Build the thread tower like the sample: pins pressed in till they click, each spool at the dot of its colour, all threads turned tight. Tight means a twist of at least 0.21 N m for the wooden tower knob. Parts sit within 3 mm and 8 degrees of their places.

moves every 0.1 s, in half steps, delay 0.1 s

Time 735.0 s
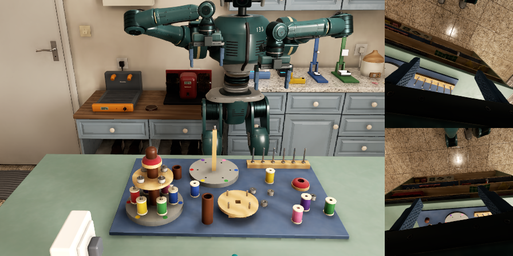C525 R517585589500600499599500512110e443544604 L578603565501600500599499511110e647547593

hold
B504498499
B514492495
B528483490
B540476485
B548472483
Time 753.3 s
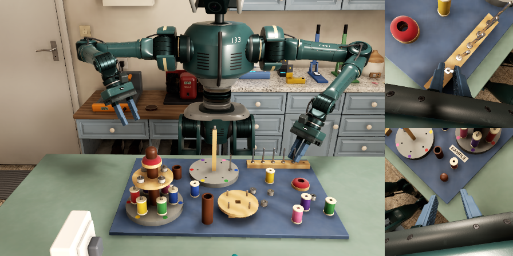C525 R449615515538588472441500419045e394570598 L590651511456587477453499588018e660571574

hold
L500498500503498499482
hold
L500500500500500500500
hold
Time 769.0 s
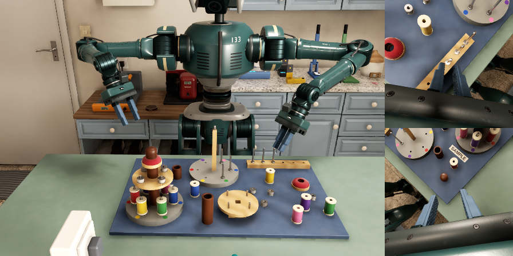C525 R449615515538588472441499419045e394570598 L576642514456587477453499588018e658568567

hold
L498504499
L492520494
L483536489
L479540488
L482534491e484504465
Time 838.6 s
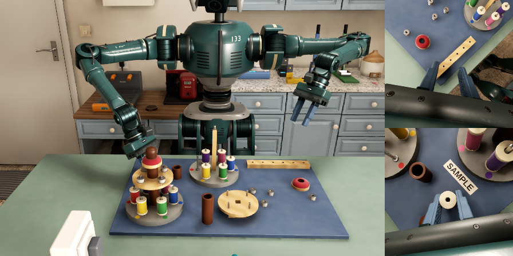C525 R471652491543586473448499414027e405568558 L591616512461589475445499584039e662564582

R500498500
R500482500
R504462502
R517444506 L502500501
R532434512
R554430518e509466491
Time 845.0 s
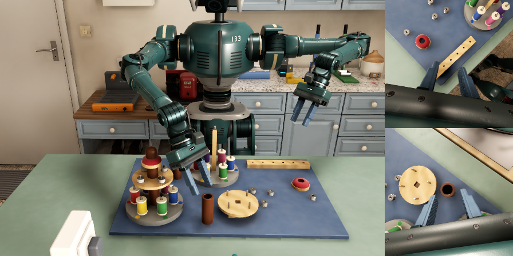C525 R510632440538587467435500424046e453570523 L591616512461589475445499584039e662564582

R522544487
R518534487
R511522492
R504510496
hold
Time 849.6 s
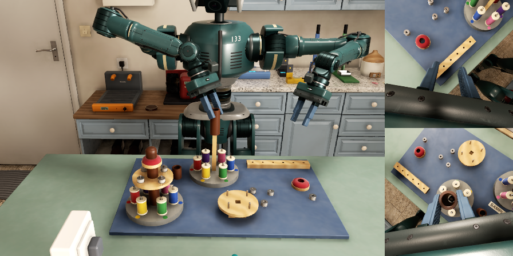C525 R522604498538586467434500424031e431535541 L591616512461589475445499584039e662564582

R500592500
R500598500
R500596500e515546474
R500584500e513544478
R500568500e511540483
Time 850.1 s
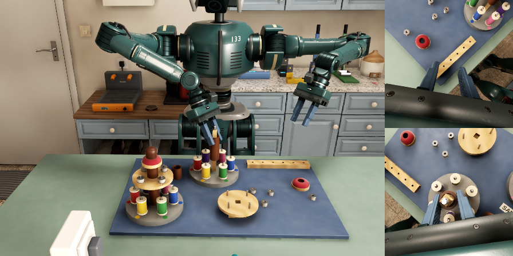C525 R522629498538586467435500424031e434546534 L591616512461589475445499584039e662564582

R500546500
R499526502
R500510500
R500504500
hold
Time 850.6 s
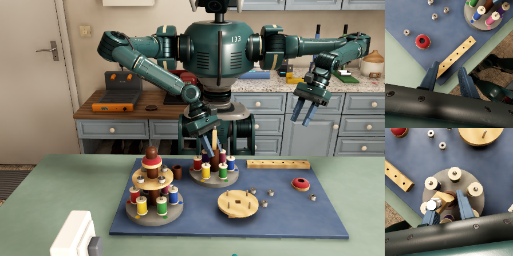C525 R522637498538586467435500424031e436553532 L591616512461589475445499584039e662564582

hold
R500500500500500500512
hold
hold
hold
R500490500
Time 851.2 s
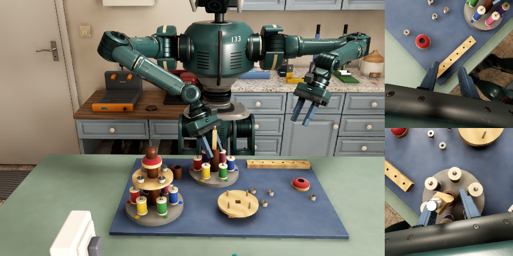C525 R522637498538586467435500424043e436553532 L591616512461589475445499584039e662564582

R500472500
R510450494500500500540
R524430483500500500540e518450504
R539428466500502500540e536456495
R550440449500504500540e549472487
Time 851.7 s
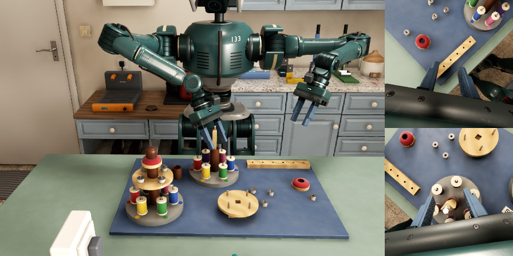C525 R525626496538586467435500424061e437547533 L591616512461589475445499584039e662564582

R552464432502508501534
R547488414500508500500
R537512402500508500500
R524530398500508500500
R504542402
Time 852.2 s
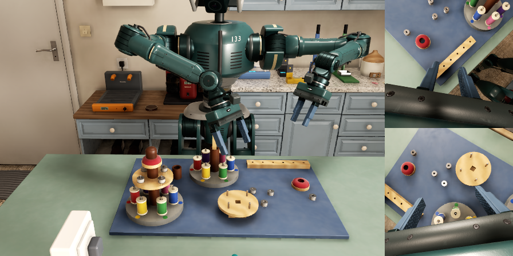C525 R537621475536587465430500429100e451547527 L591616512461589475445499584039e662564582

R484554407
R470558420
R469556437
R478546455
R493534474
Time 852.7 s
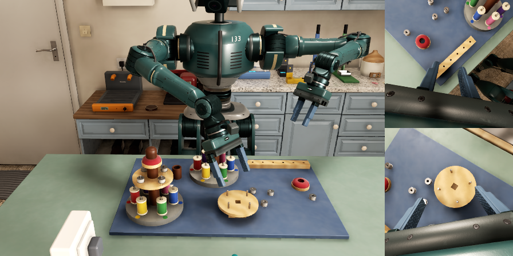C525 R533634454535587465429501430100e459563522 L591616512461589475445499584039e662564582

R500520487
R500510496
hold
hold
hold
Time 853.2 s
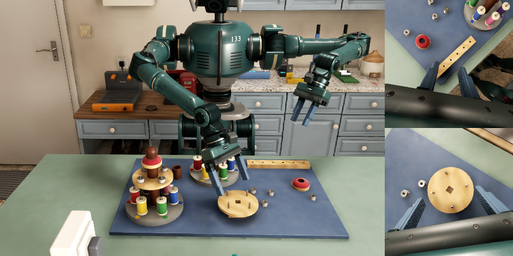C525 R533638452535586464429500430100e461568522 L591616512461589475445499584039e662564582

R509518491
R516536486
R519542485
R514534485
R507522490
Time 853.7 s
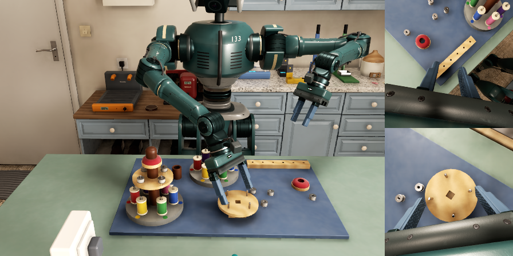C525 R536645449535587464429500430100e466573522 L591616512461589475445499584039e662564582

R504510496
R501504498
hold
hold
R500500500500498500460
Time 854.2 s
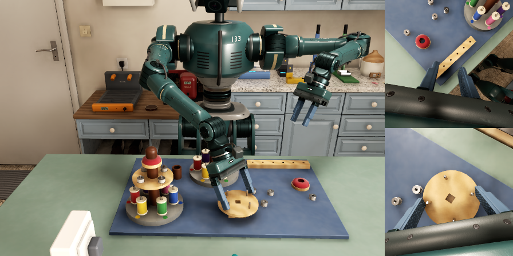C525 R537647448535586464429500430100e469576522 L591616512461589475445499584039e662564582

R500498500500498500460
R500500500500500500460
R500500500500500500460
R500496500500500500490
R500482500500500500490
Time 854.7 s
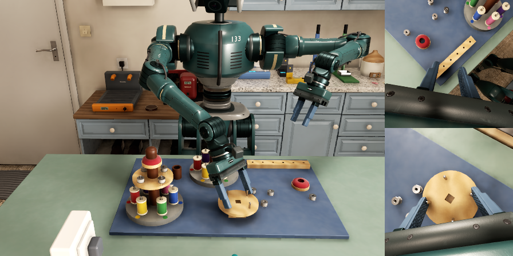C525 R537647448536586465429500429086e469576522 L591616512461589475445499584039e662564582

R500462500498500499490
R497438510
R493420523500502500500
R489410539e457420505
R488410552
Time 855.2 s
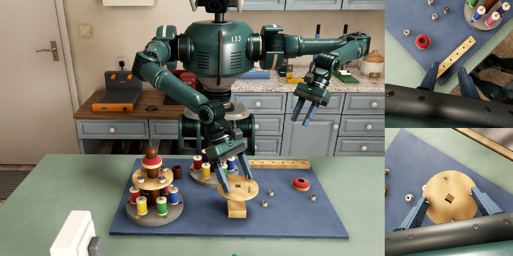C525 R536633451535586463429500430086e464568522 L591616512461589475445499584039e662564582

R485414562
R482418567
R478422572
R476428575
R473438581502502501500
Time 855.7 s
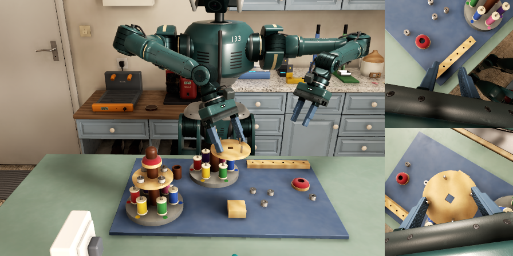C525 R531611468535586463429499430086e450548527 L591616512461589475445499584039e662564582

R471446586
R470464592e447458543
R472482593e453466541
R478504581
R488518561
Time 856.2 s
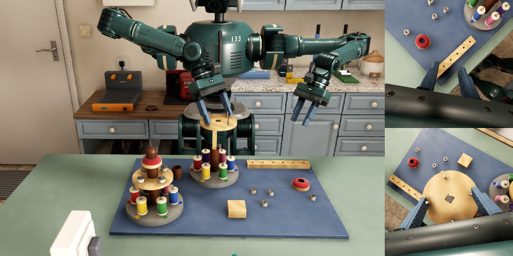C525 R523601491534586463428499431086e436536538 L591616512461589475445499584039e662564582

R495526538500500500500
R497522519
R499514506
hold
hold
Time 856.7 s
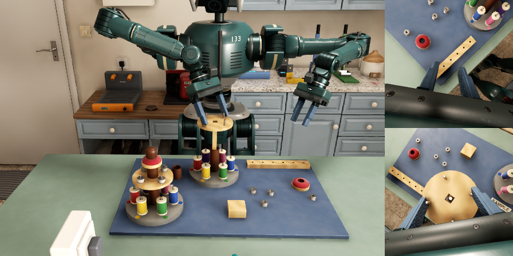C525 R522606498534586463428499431086e433536540 L591616512461589475445499584039e662564582

hold
R500512500
R498524499
R498524499
R500516500
R500512500
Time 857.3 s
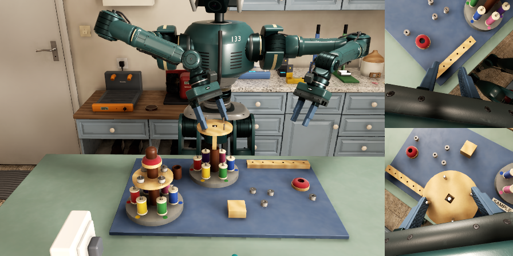C525 R521610498535586463428499431086e433538539 L591616512461589475445499584039e662564582

R500516500
R500526500e505508494
R500540500e508516488
R500552500e505526485
R500556500e508528484
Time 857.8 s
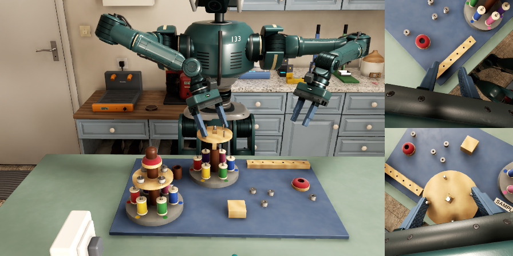C525 R522617498534586463428499431086e434540537 L591616512461589475445499584039e662564582

R500552500e507526486
R500538500e505522489
R500524500e501514494
R500514500
hold
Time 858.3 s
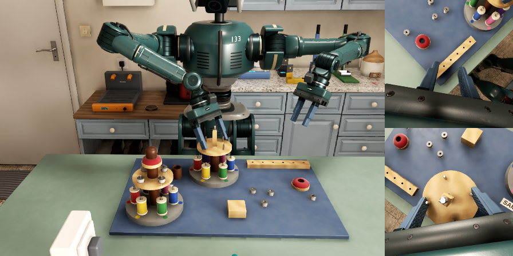C525 R522628498535586463428499431086e436546533 L591616512461589475445499584039e662564582

hold
R500502500500500500510
hold
hold
hold
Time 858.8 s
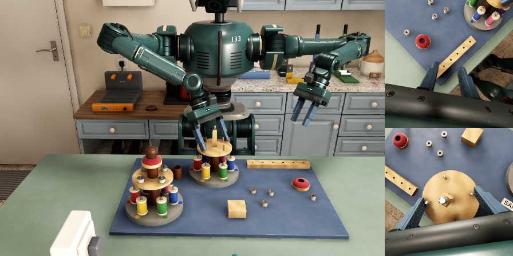C525 R522628498535586463428499431096e436547533 L591616512461589475445499584039e662564582

R500496500
R500482500
R501466498
R509456491
R520456483500498500460
R540462464504496502460e539478488
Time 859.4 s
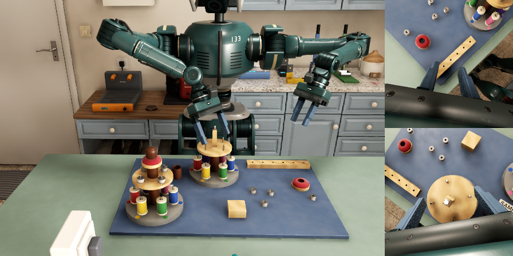C525 R523621497535586463428499431096e436544534 L591616512461589475445499584039e662564582

R557474448504494504460
R571492439505492507460
R575512439507490508460
R576530442506490505500
R571544446504494504500
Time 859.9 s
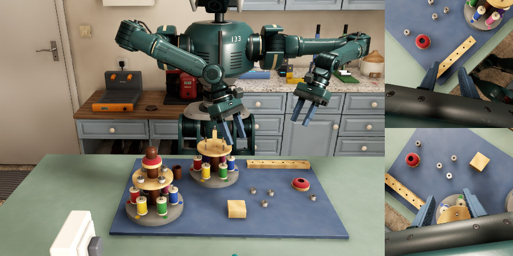C525 R539619483533590470433500426051e452544528 L591616512461589475445499584039e662564582

R563556451
R550564458
R529570472
R507572486
R487568498
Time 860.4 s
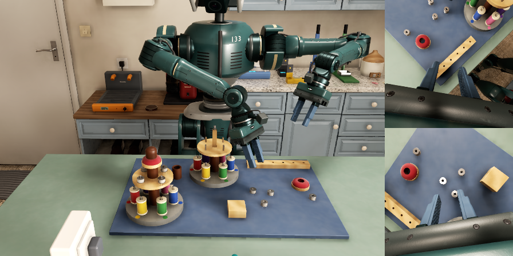C525 R553634473532591473434500425034e471559522 L591616512461589475445499584039e662564582

R477558506
R478542509e487510500
R486526506e491506500
R494512504e496504500
Re497498501
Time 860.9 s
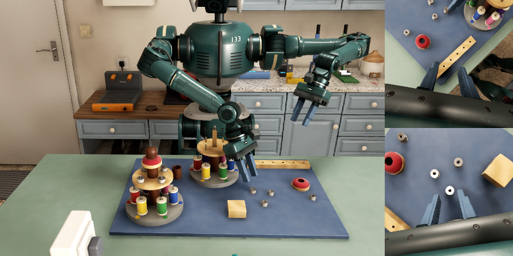C525 R549646475532590472434500425034e469564521 L591616512461589475445499584039e662564582

hold
hold
R506522492
R513540487
R515546487
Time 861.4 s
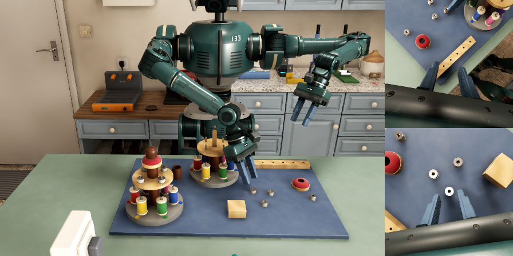C525 R549649474532590472434500425034e470565521 L591616512461589475445499584039e662564582

R514536489
R508522493
R504512496
hold
hold
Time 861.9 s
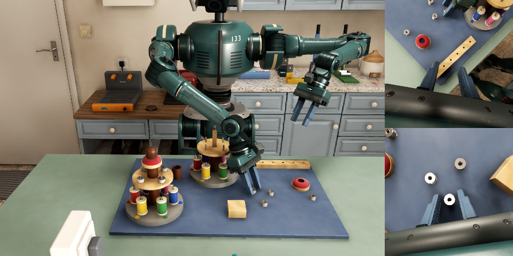C525 R552656471532590472434500425034e475573522 L591616512461589475445499584039e662564582

hold
R500500500500500500466
hold
hold
hold
hold
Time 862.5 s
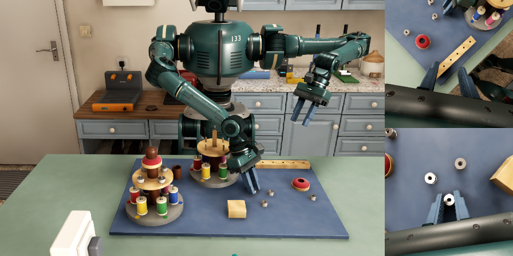C525 R552656471532590472434500425020e475573522 L591616512461589475445499584039e662564582

hold
R500490500
R500474500
R497450501
R490430502
R474420507
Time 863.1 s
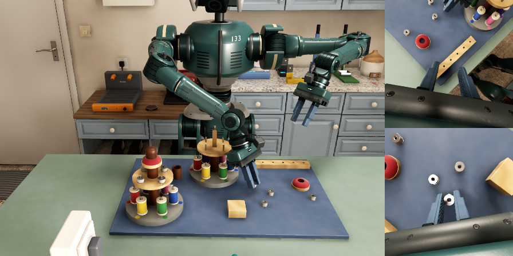C525 R552648472532590472434500425020e474569521 L591616512461589475445499584039e662564582

R454420513
R436426517
R422434522
R415442527e412448528
R414448533e414454533
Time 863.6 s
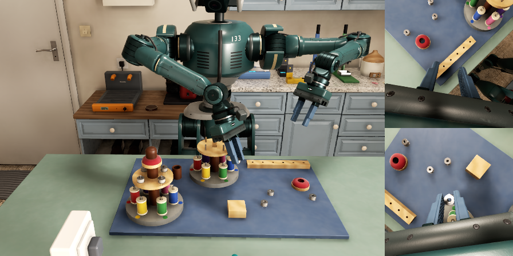C525 R536629475532590471434499425020e457555524 L591616512461589475445499584039e662564582

R415456540e413462539
R413464548e410470547
R419474556e414476551
R426482564e420482554
R444486568e436486548
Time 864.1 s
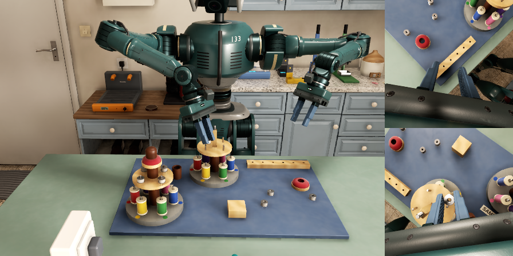C525 R514619487532590471434499425020e434545535 L591616512461589475445499584039e662564582

R470490565e457488537
R500494558e485488517
R526496551e509484500
R536504540
R530518524
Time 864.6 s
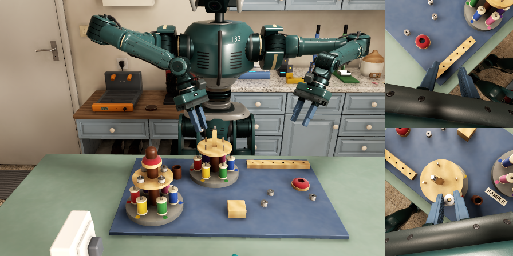C525 R511616503531591471434499425020e425541542 L591616512461589475445499584039e662564582

R518528513
R508528506
R502520501
R500510500
hold
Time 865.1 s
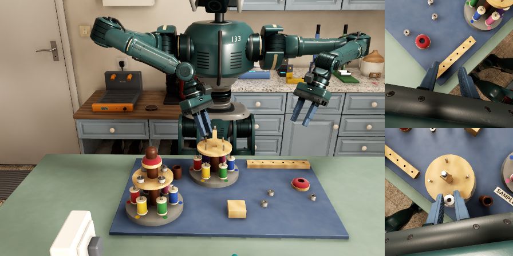C525 R515622505532591472434500425020e429543539 L591616512461589475445499584039e662564582

hold
R501504498
R502508496
R501512498
R500514500
R499518502
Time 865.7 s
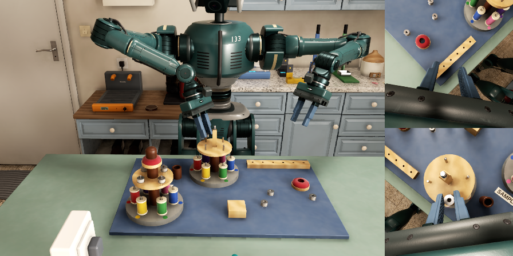C525 R515624505532591472434500425020e430544538 L591616512461589475445499584039e662564582

R500522500
R500518500
R500512500
hold
hold
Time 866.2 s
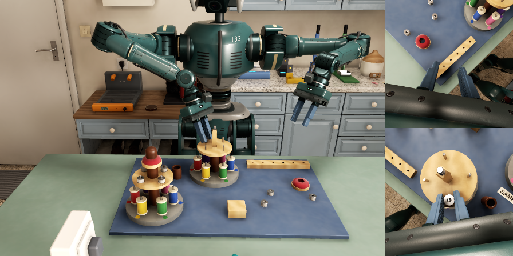C525 R515628505532591472434500425020e430546537 L591616512461589475445499584039e662564582

hold
R498500499498500499511
hold
R500500500
hold
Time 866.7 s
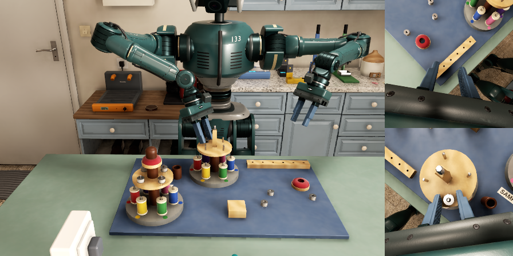C525 R515629505532590471434499425031e430547537 L591616512461589475445499584039e662564582

R502490501e501488503
R500470500e500476509
R502446496500500500503
R506426492
R519422480500498500500
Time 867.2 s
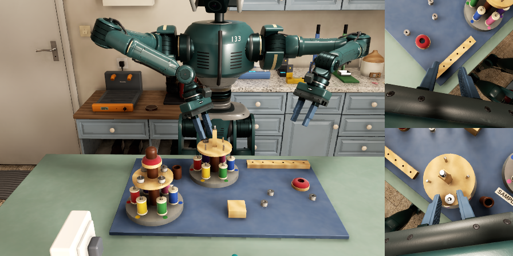C525 R515622505532590471434499425034e429543539 L591616512461589475445499584039e662564582

R538428461498494499500
R552448441499492497500
R557470426497492496500
R554502418497490496500e557520461
R547530414496490496500
